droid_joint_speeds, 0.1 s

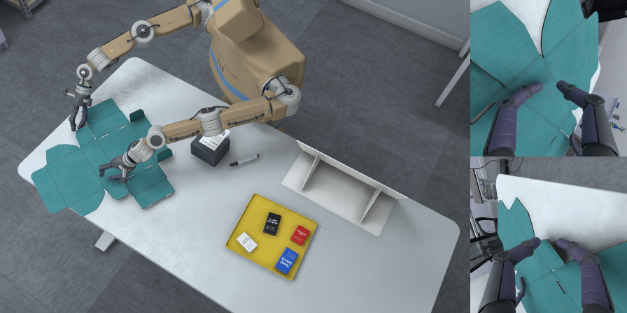R joints 97 9 -123 24 -26 33 -80, 722 -202 28, 54 39 -74, -61 -43 -67, 25, tips 0 -21 147, 0 20 147. L joints 95 -11 -128 13 -30 26 -64, 717 73 27, 59 -32 -75, 66 -36 67, 22, tips 0 21 146, 0 -17 146. Torso joints 312. Base. Camera 850 1020 1602, -33 -41 -85, -83 55 5

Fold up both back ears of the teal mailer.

[0.00, -0.04, 0.02, 0.02, -0.01, -0.06, 0.02, 0.80, 0.000, 0.000, 0.000, 0.000, 0.000, 0.000, 0.00, 0.00, 0.00, 0.00, 0.00, 0.00, 0.00, 0.79, 0.000, 0.000, 0.000, 0.000, -0.012, 0.005, 0.000, 0.000, 0.000, 0.00]
